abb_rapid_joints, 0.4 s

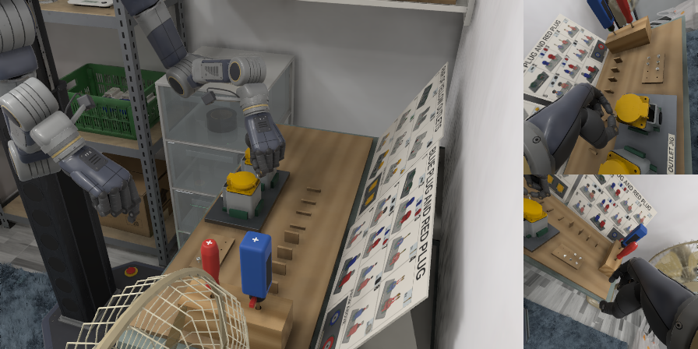R joints 22 -4 17 134 24 -99 -28, 333 -309 195, 0 0 -100, 100 0 0, 26, tips 15 18 124, 15 75 125, 6 43 74, -10 41 66, -21 39 60. L joints 16 27 -45 88 32 -71 -19, 495 4 115, 0 -1 -100, -64 77 0, 0, tips 18 -35 106, 19 -54 107, 7 -43 71, -10 -41 63, -22 -39 57. Torso joints 666. Base. Camera 817 -887 743, -28 78 -55, 95 33 -1
T_ROB_R: MoveAbsJ [21.8,-3.5,17.4,133.6,23.6,-98.9,-28.4], vmax, fine, tool0;
T_ROB_R: g_MoveTo 26.1;
T_ROB_R: Set_thumb [14.9,18.1,124.5];
T_ROB_R: Set_index [15.2,75.1,125.1];
T_ROB_R: Set_middle [6.2,43.2,74.0];
T_ROB_R: Set_ring [-10.0,40.6,65.6];
T_ROB_R: Set_little [-21.4,38.7,59.8];
T_ROB_L: MoveAbsJ [15.7,27.2,-44.9,87.6,31.8,-71.2,-18.8], vmax, fine, tool0;
T_ROB_L: g_MoveTo 0.0;
T_ROB_L: Set_thumb [17.6,-34.8,106.1];
T_ROB_L: Set_index [18.9,-53.8,107.3];
T_ROB_L: Set_middle [6.8,-43.4,70.6];
T_ROB_L: Set_ring [-10.1,-40.8,62.6];
T_ROB_L: Set_little [-21.6,-39.4,56.7];
Set_torso [666.2];
Set_base [0.0,0.0,0.0];

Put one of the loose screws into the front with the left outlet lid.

T_ROB_R: g_MoveTo 26.2;
T_ROB_R: Set_thumb [14.7,17.9,124.5];
T_ROB_R: Set_index [15.1,75.0,125.1];
T_ROB_R: Set_middle [6.1,43.2,74.2];
T_ROB_R: Set_ring [-10.0,40.6,65.7];
T_ROB_R: Set_little [-21.2,38.6,59.8];
T_ROB_L: MoveAbsJ [13.9,29.9,-44.8,84.7,32.5,-74.0,-16.9], vmax, fine, tool0;
T_ROB_L: Set_thumb [17.7,-35.7,105.2];
T_ROB_L: Set_index [18.7,-52.8,106.7];
T_ROB_L: Set_middle [6.7,-43.2,71.0];
T_ROB_L: Set_ring [-10.1,-41.0,63.1];
T_ROB_L: Set_little [-20.9,-39.3,57.1];
Set_base [0.0,0.1,0.0];
